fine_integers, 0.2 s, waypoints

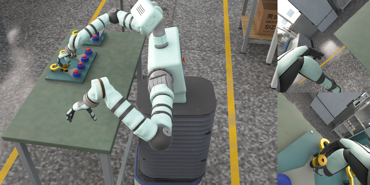R 651 -233 862, -1 -1 -100, 99 -16 -1, 32, tips 13 18 104, 18 61 105, 3 62 106. L 392 427 1088, 0 0 -100, -100 0 0, 81, tips 13 10 103, 18 -89 104, 3 -89 105. Base. Camera 100 1316 2022, 5 -75 -66, -100 -4 -2
65100,-23276,86250,23893,20381,-203,3176,1266,1754,10417,1806,6136,10524,303,6244,10568,39170,42722,108804,22188,-22219,-2,8060,1269,1029,10332,1783,-8899,10428,347,-8948,10526,0,0,0

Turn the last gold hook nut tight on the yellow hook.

65011,-23435,86193,13803,28293,-138,3300,1274,1635,10421,1805,6095,10530,314,6237,10576,39189,42718,108793,22199,-22223,-9,8060,1268,1029,10332,1784,-8899,10428,347,-8948,10526,-4,-6,-13
